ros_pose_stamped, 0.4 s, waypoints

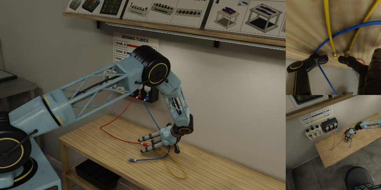R 844 191 837, 5 62 -78, -96 24 12, 27, tips 0 -27 158, 30 123 159, 0 24 160, -30 124 157. Base. Camera -18 -726 1632, 57 73 -37, 80 -60 5
pose: {position: {x: 0.8444, y: 0.1905, z: 0.8372}, orientation: {x: -0.567, y: 0.755, z: 0.246, w: 0.219}}
gripper: {position: 0.0272}
thumb: {thumb_x: 0.0000, thumb_y: -0.0265, thumb_z: 0.1580}
index: {index_x: 0.0303, index_y: 0.1228, index_z: 0.1588}
middle: {middle_x: 0.0000, middle_y: 0.0239, middle_z: 0.1602}
ring: {ring_x: -0.0303, ring_y: 0.1242, ring_z: 0.1572}
base: {forward: 0.0000, left: 0.0000, turn_left: 0.000}

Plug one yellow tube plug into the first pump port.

pose: {position: {x: 0.8444, y: 0.1906, z: 0.8274}, orientation: {x: -0.566, y: 0.755, z: 0.249, w: 0.218}}
thumb: {thumb_x: 0.0000, thumb_y: -0.0270, thumb_z: 0.1576}
index: {index_x: 0.0303, index_y: 0.1255, index_z: 0.1561}
middle: {middle_x: 0.0000, middle_y: 0.0248, middle_z: 0.1600}
ring: {ring_x: -0.0303, ring_y: 0.1244, ring_z: 0.1570}
base: {forward: 0.0001, left: 0.0000, turn_left: 0.000}
